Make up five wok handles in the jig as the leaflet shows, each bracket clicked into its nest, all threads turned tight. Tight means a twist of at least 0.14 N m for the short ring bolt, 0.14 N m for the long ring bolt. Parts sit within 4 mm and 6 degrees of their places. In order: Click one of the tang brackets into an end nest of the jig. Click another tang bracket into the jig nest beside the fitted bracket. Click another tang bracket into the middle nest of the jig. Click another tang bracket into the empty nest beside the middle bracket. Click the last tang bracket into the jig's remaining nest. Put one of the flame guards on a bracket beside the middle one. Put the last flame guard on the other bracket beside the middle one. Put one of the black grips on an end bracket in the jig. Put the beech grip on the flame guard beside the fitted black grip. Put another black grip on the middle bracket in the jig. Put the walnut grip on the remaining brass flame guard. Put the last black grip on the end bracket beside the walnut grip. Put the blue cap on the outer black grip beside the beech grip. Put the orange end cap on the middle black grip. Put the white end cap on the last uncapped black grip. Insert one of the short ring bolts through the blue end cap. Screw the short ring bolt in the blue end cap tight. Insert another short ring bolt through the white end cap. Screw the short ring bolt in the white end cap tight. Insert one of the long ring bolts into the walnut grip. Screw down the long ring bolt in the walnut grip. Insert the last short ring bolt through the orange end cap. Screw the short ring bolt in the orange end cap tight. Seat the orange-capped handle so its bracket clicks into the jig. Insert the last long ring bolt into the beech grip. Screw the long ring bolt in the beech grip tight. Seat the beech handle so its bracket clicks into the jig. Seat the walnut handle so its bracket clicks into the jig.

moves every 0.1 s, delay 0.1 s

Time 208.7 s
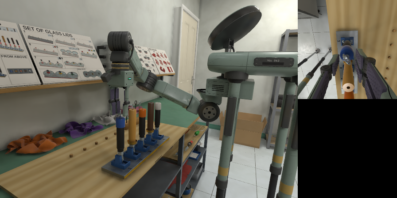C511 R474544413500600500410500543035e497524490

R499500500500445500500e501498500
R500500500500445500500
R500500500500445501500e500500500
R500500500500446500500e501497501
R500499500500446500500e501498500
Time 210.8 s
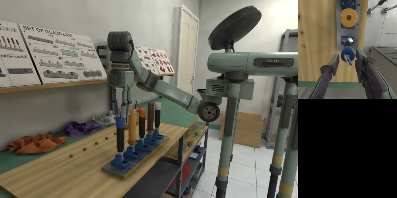C511 R474544413500600500588500453033e497523490

hold
hold
hold
R500500500500504500500
R500500500500522500500
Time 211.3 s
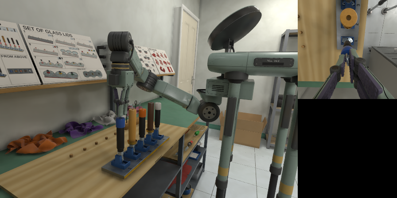C511 R474544413500600500589500453008e497523490

R499500500500541500500
R499500500500550500500
R500500500500552500500
R500500501500552500500
R500500500500552500500
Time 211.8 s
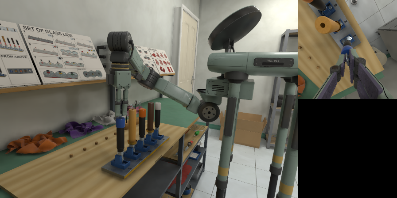C511 R474544413500600500537500407008e499519491

R500500500500551500500
R500500500500551500500
R500500501500551500500
R500500500500551500500e504494502
R500499500500551500500e502497501
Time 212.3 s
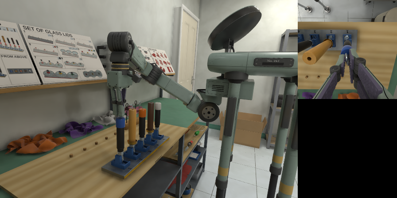C511 R474544413500600500443500418008e503513493

R500500500500552500500e499503500
R500500500500552500500
R500500500500552500500e500500501
R500500500500552500500e499501501
R500501500500550500500e500500501
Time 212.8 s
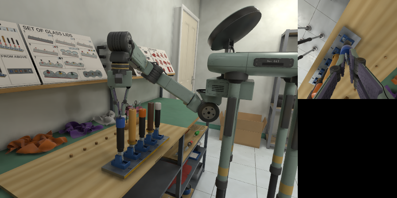C511 R474544413500600500400500502008e503513493

R500500500500551500500e500501500
R500500500500552500500e500500500
R499500500500552500500e499502500
R499500500500551501500
R500500500500551500500e499501500
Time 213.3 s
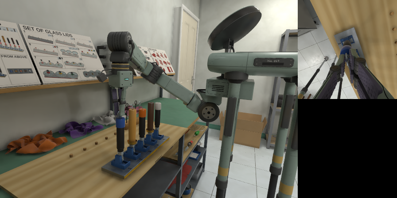C511 R474544413500600500445500583008e503513493

R500500500500551500500e499502500
R499501500500551500500e499501499
R500500500500552500500e500500500
R500500500500551500500e501498500
R500500500500551500500e500500500
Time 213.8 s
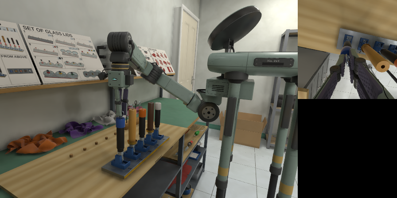C511 R474544413500600500538500592008e503513493

R500500500500552500500
R500500500500551500500
R500500500500552500500e503495500
R500500500500548500500e499502500
R500500500500530500500
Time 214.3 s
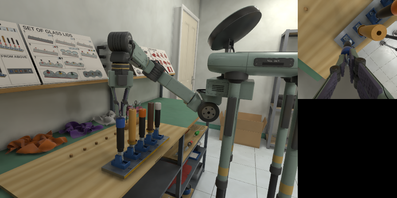C511 R474544413500600500598500521008e505510494

R500500500500510500500
hold
hold
R500500500500492500527
R500500500500483500500
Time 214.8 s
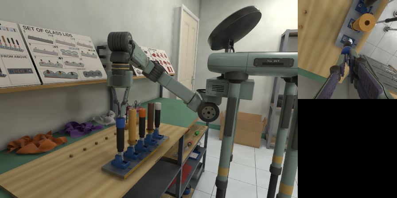C511 R474544413500600500600500496008e505511494

R500500500500473500500
R500500500500465500500
R500500500500456500500
R500501500500448500500
R500500500500446500500e491515496
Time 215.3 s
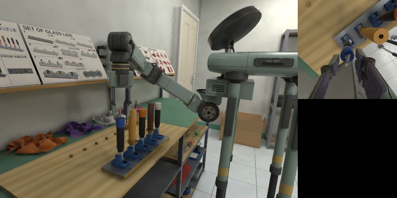C511 R474544413500600500587500549035e502514493

R500500499500445500500
R500500499500446500500
R500500500500445500500
R500500500500445500500
R500501500500445501500e499501499
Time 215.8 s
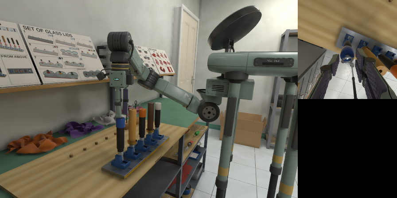C511 R474544413500600500492500600035e498522491

R500501500500445501500
R500499500500444500500e501499500
R500500500500445500500e501498500
R500500500500446500500
R500500500500444500500e500499500
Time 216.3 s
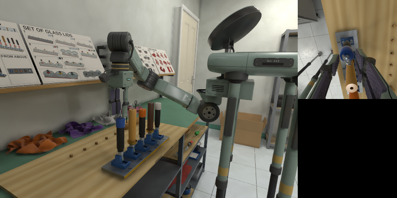C511 R474544413500600500415500553035e498522491

R500500500500444500500
R500500500500445500500e500501500
R500501500500444500500e502497501
R500500500500445500500
R501499500500445500500e500499500
